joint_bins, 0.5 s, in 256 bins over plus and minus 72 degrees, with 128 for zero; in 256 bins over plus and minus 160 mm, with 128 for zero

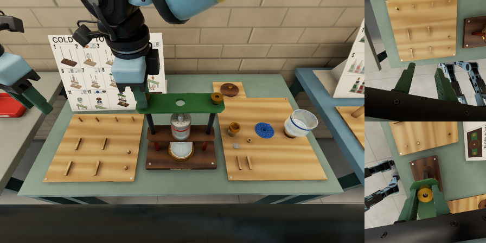R joints 154 -8 -120 84 -44 65 160, 442 89 292, 1 2 -100, 100 1 1, 27. L joints 142 66 -105 120 104 -94 33, 416 321 295, 1 0 -100, -33 -94 0, 39. Torso joints 424. Base. Head 0 55. Camera 176 0 573, 57 0 -82, 0 -100 0

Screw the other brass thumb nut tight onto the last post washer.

128 128 128 128 128 128 130 88 128 128 128 128 128 128 128 92 128 128 128 128 128 128
